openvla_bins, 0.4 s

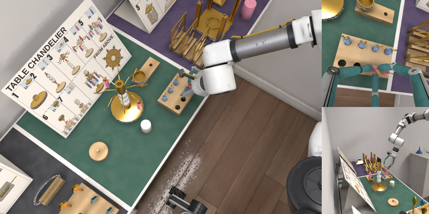R 109 -78 1088, -18 -2 98, 77 -62 13, 13, tips 0 -13 199, 12 7 199, -11 6 199. Base. Camera 1078, -1 -34 -94

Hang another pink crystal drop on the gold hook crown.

93 106 97 118 120 50 0 128 128 128 128 128 128 128 128 128 128 128 128
